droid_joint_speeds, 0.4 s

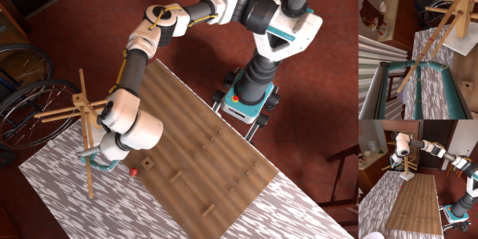R joints 125 23 -99 48 -115 90 65, 870 -308 278, 43 -52 -74, -55 50 -67, 5, tips 0 -16 199, 4 4 199, -4 3 199. Torso joints 187. Base. Camera 875 24 1083, -31 -19 -93, -53 85 0

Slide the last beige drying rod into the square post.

[0.17, 0.47, -0.11, 0.64, 0.07, 0.06, 0.14, 0.96, 0.000, 0.000, 0.000, 0.000, 0.000, 0.000, 0.000, 0.000, 0.000, -0.002, 0.000, 0.000, 0.000]
